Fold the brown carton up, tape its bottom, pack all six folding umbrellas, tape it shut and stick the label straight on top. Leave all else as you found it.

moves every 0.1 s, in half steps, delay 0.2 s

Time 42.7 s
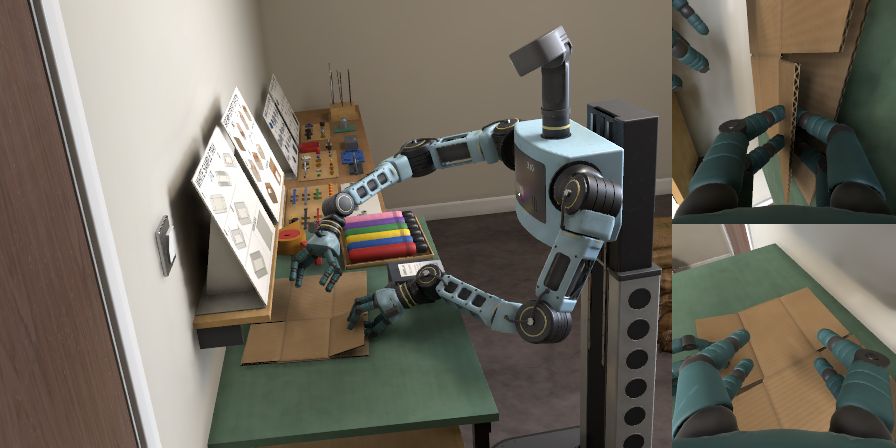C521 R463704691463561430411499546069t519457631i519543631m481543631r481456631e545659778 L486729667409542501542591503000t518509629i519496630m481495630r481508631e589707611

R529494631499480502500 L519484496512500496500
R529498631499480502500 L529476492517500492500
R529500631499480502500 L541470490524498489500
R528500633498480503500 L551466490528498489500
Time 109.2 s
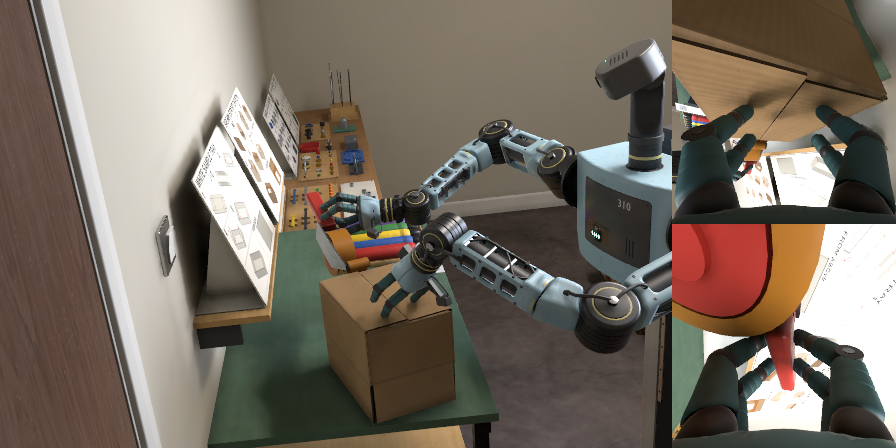C521 R477664694400501505497407462016t519484631i519516630m481516630r481484631e592642733 L511676596459577549423500436064t519541631i519460631m481460631r481540631e594660529

R517418466545500519500
R518420460545500519500
R520426456546500517500
R523432448546500517500
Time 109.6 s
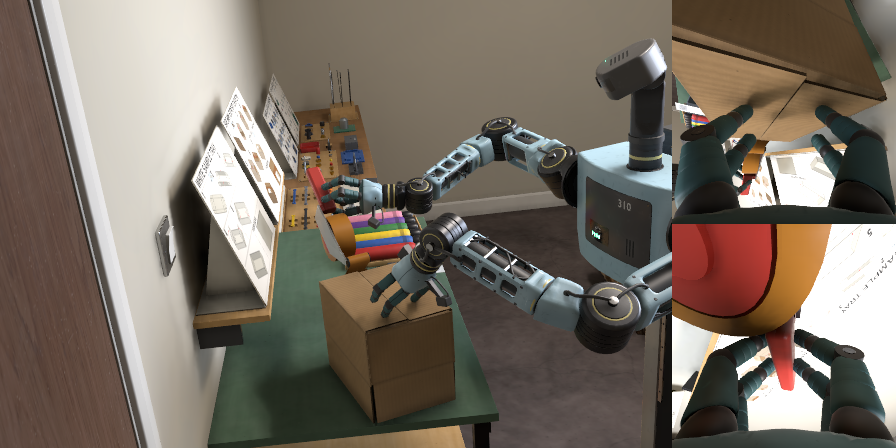C521 R479650689401490504506420440016t519484631i519516630m481516630r481484631e593641733 L511676596459577549424500436064t518540631i519460631m481460631r481540631e594660529

R524440439546500517500i499474487m499468482r499533481
R525446433546498517500
R526448432548498518500
R527452430548498518500
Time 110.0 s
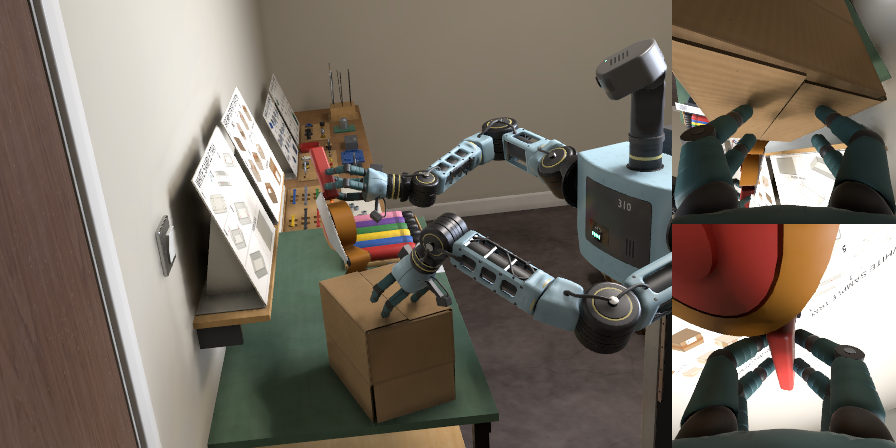C521 R483638679402479499513443419016t519484631i519516630m481516630r481484631e591642732 L511676596459577549423500436064t518540631i519460631m481460631r481540631e594660529

R528458428545500519500
R529466424543500518500
R530470422543500518500 Lt501501500
R531476420543500518500
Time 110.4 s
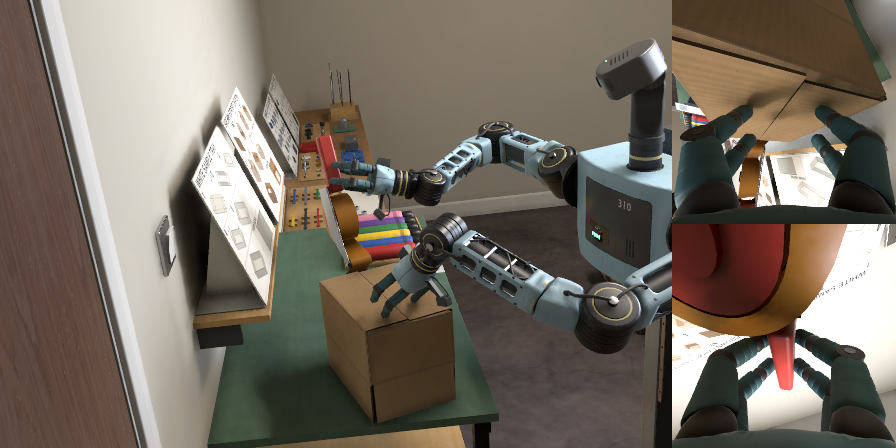C521 R487632667405470492518468407016t519485630i519517630m481516630r481484631e587644731 L511676596459577549423500436064t518540631i519460631m481460631r481540631e594660529

R532480419543498518500
R530486418542498517500
R530492418540498515500t500521490i500471486
R531498416535500512500e456522472
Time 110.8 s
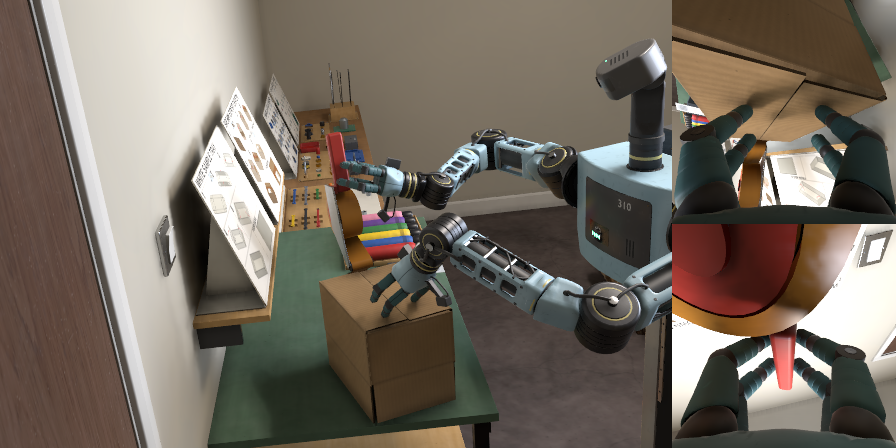C521 R491629656408465485520490402016t519486630i519518630m481516631r481485631e582648729 L511676596459577549423500436064t519540631i519460631m481460631r481540631e594660529

R531500416525500509500e454528469
R532500414517500506500e448528463 Li500494500
R532500414513498506500i500469485m500466481r500531482
R532500414513498506500 Lt500502500
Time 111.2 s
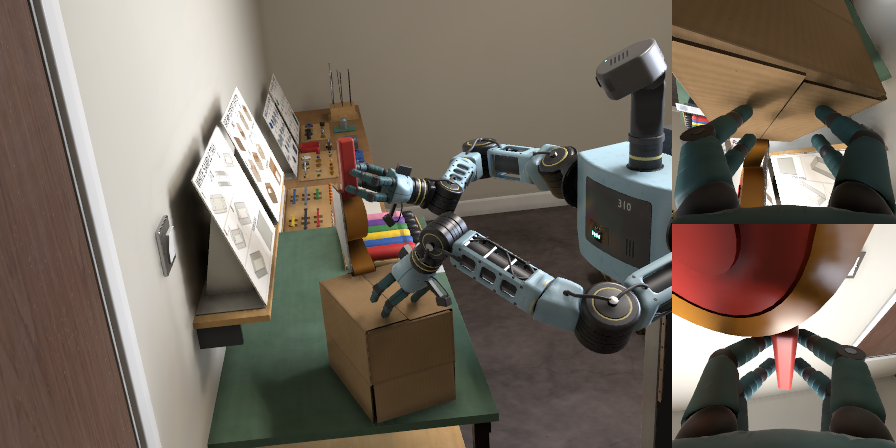C521 R497628641410462478519510402016t519487630i519519631m481517631r481485631e575652723 L511676596459577549423500436064t519540631i519460631m481460631r481540631e594660529

R531502416511498505500
R527502430510500504500
R519502455506500501500
hold
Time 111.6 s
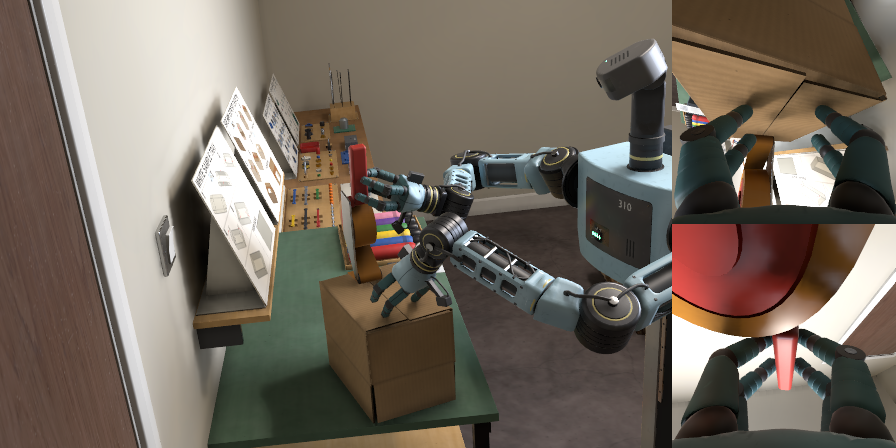C521 R501628629411461476520516403016t519487630i519519631m481517631r481485631e566657715 L511676596459577549423500436064t519540631i519460631m481460631r481540631e594660529

hold
hold
Li500495500
L503500499
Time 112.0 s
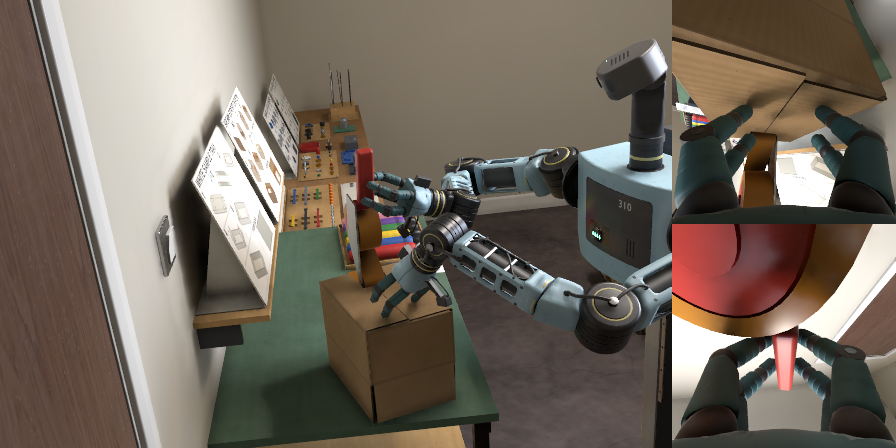C521 R503628625411461475519518404016t519487630i519519631m481517631r481485631e564658713 L511676596459577549423500436064t518540631i519460631m481460631r481540631e594660529

L507466497502500501500
L513426494505500503500
L532392487511502509500t501500500i500499500e509468470
L550384480516506512500t500499500i500503500e519474455
L565384472519508514500i500504500
L568388470521508515500
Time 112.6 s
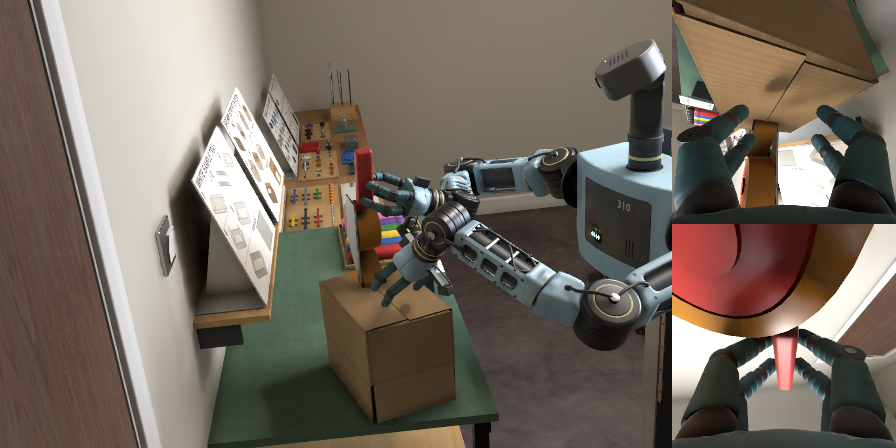C521 R503628625411461475519518404016t519487630i519519631m481517631r481485631e565658713 L515663595456573553423500436069t519541631i519456631m481460631r481540631e595656525

Rt500519491i500469484m500465480 L570388468523508517500t500499500
L570390471523508517500
L570390471523508517500i500501500
L570390471523508517500
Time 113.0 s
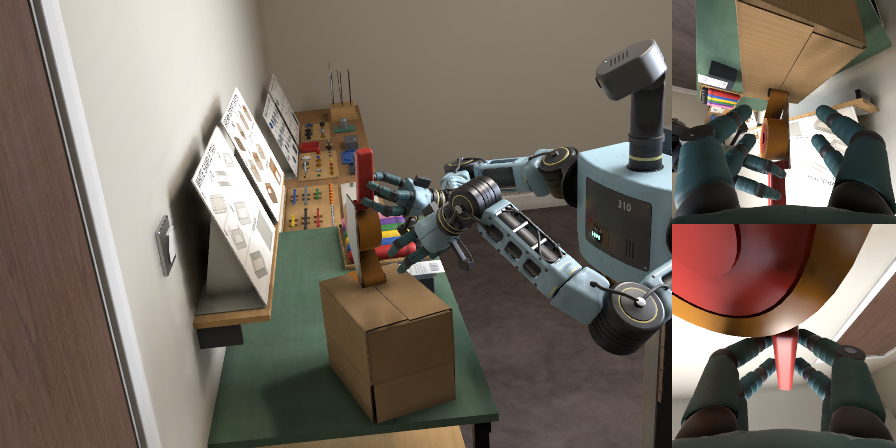C521 R503628625411461475519518404016t519487630i519519631m481517631r481485631e565658713 L526644590452562563421500439065t519540631i519459631m481460631r481540631e600655516

L570390471523508517500
R502502497501498498500 L570388471523508517500
R507502474504488500500 L570388471524508515500
R514502447509480501500 L565394475522508514500
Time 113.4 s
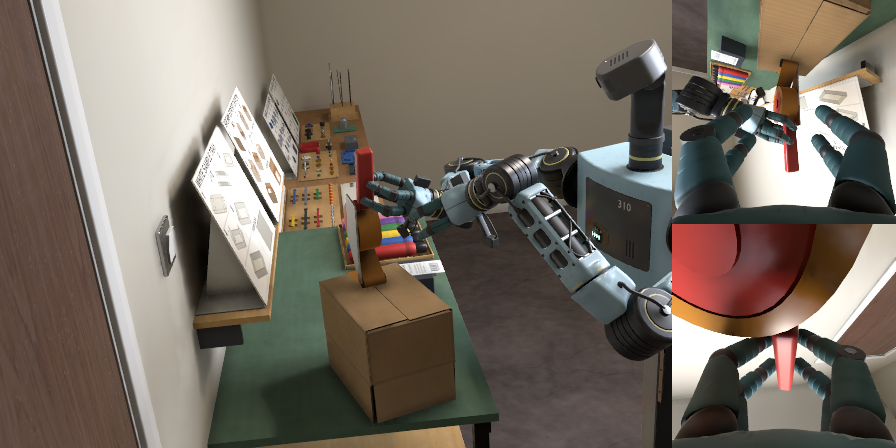C521 R503628625411461475519518404016t519487630i519519631m481517631r481485631e565658713 L535629586450550570419500442065t519540631i519460631m481460631r481540631e605654511

R522502427511482502500 L545420493510508506500
R530502418509488501500 L520448513497506501500
R535502413 L501470529488506493500
R537502415504498500500e455520420 L493480538483504489500
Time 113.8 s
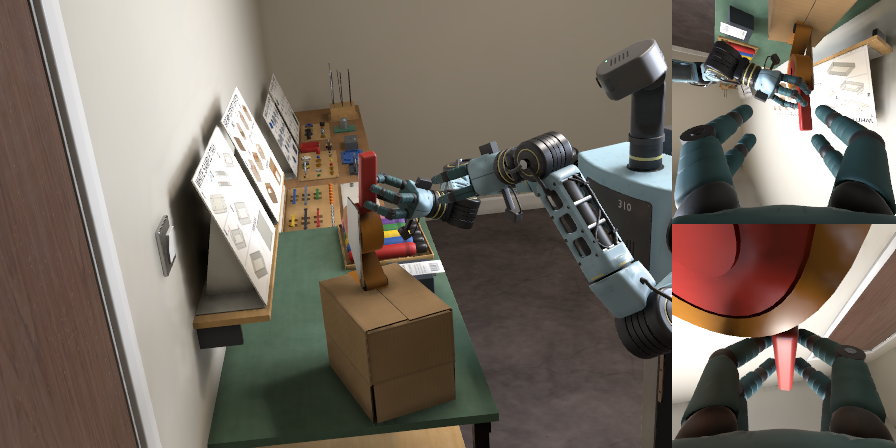C521 R505628614414462465528523407016t519487630i519519631m481517631r481485630e561660709 L545612584450541576416500445064t519540631i519460631m481460631r481540631e605650510

R537502415504498500500e459516415 L492482540481504488500
R537502415m500466480r500530484e463514416 L492484540480504490500
R538502413504498500500 L493484538480504490500
R538502413504500500500 L493484538480502490500
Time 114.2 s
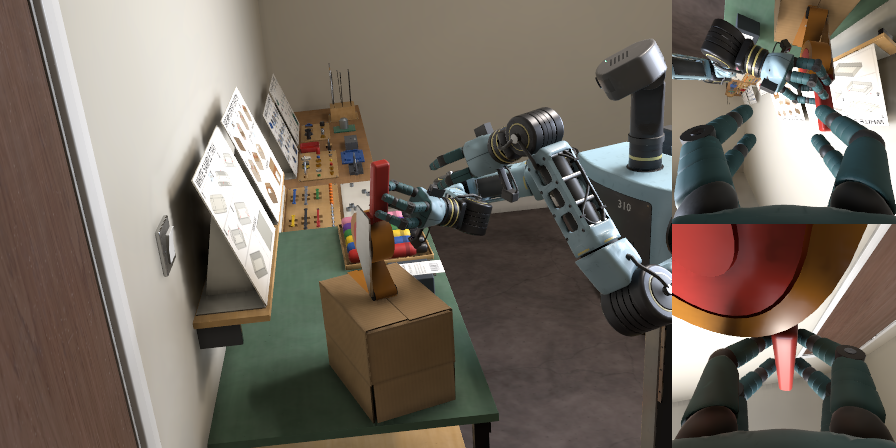C521 R510628602415462464528526408016t518486630i519518631m481517631r481485630e554663695 L543609589455550574415500448064t519540631i519460631m481460631r481540631e600641515

R538502413504500500500 L493484538480502490500
R540502414503500502500 L492484540480502490500
R539502416503498502500 L492484540480502490500
R538502413506498501500e490498414 L493484541481502488500
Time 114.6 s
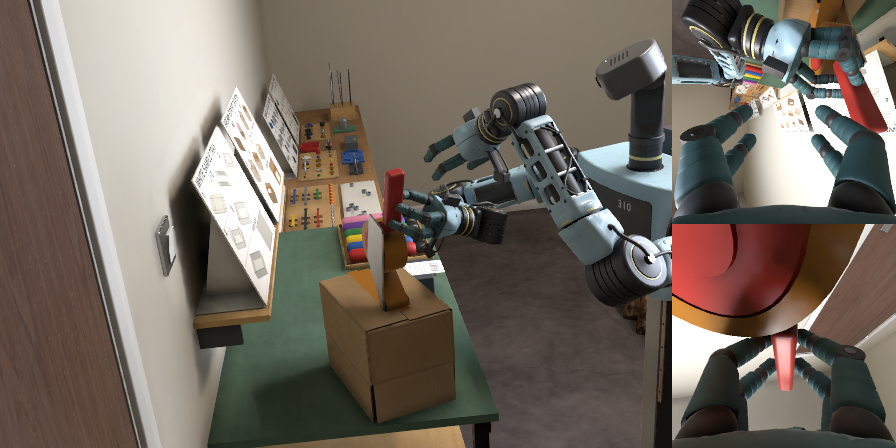C521 R517629586415462463528528408016t518486630i519518631m481517631r481485630e550666680 L541607596460562567414499450064t519540631i519460631m481460631r481540631e596631523

R540504405522498507500 L493484541483502489500
R545506394541496514500 L493484541482502491500
R548514389556496521500m500465479 L492484540480502490500
R551520388562494525500 L492482540480502490500
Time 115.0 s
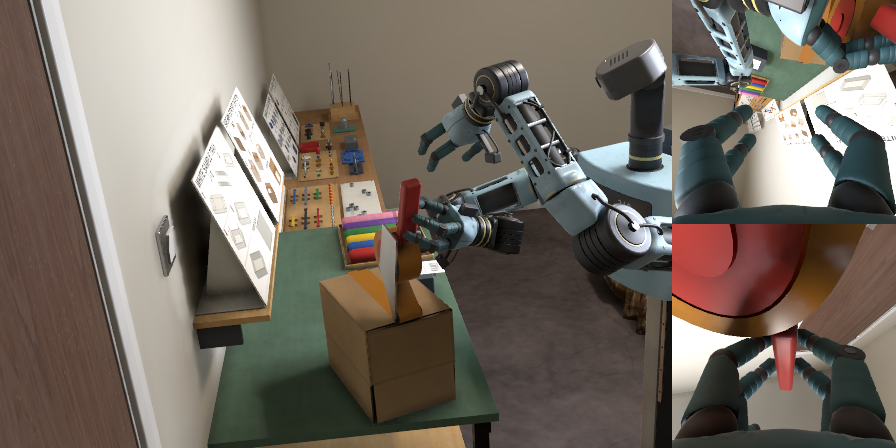C521 R523630571417463458527538412016t519487630i519519631m481517631r481485631e549664666 L540605603466571561413500451064t519540631i519460631m481460631r481540631e595622533

R548538393567494525500e499464441 L492482542480504490500
R546552399570494525500e502462444 L492490540482500491500
R542568406571496526500t500518492i500468483m500465478 L483530532486488492500
R539580411571496526500 L472574522492474495500
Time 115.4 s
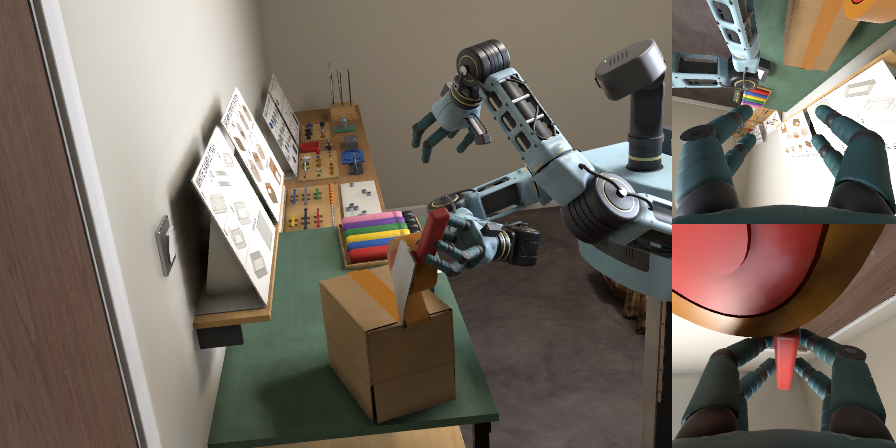C521 R530635552422470445522570432016t519488630i519519631m481517631r481485630e549659655 L538602609472580553412500453064t519540631i519460631m481460631r481540631e595613546

R536594416572496524500 L463608514495462497500e478554472
R532604423571496523500 L459620510497458498500e479562466
R529608435569496522500 L461624509498458496500e482556472
R525606449563498520500 L462624512498458496500
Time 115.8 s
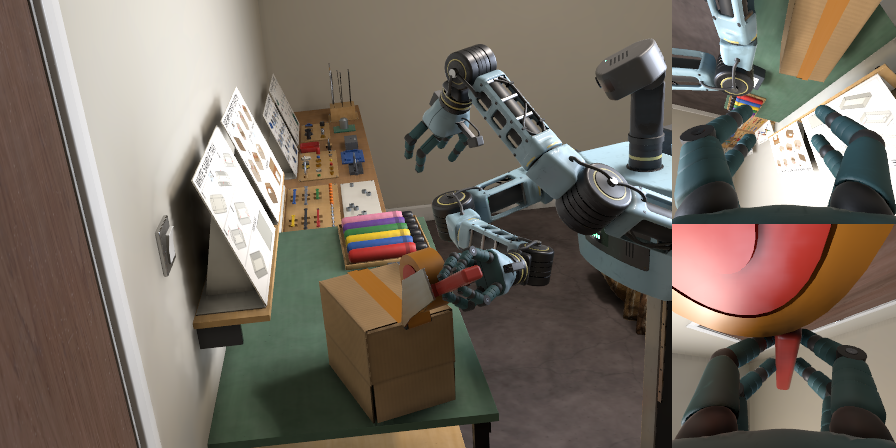C521 R536651538427483434511593464016t519488629i519520631m481517631r481485630e551656646 L532617612466583544421501438064t519540631i519460631m481460631r481540631e592618545

R518594464555498518500 L461624513498458496500
R512576477545498514500 L461624513497458498500
R507548488531498507500t499516493i501467482r501530484 L459624512497458498500
L459624512495456497500
